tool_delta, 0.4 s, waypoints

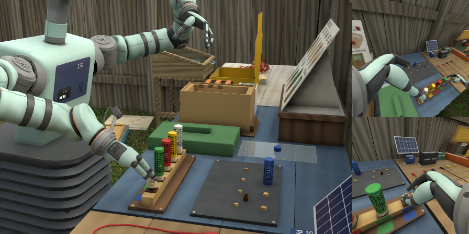R -59 428 964, 60 75 28, 48 -6 -87, 9, tips 13 23 105, 13 54 106, 6 37 62. L 44 165 1340, -37 62 -69, -92 -13 38, 81, tips 13 10 103, 18 -89 104, 3 -89 105. Base. Camera 1351, 0 29 96, 100 0 0

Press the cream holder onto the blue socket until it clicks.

R499500501500500500498t500503500i500500499m500500500 L500500500500500500500 B500500500
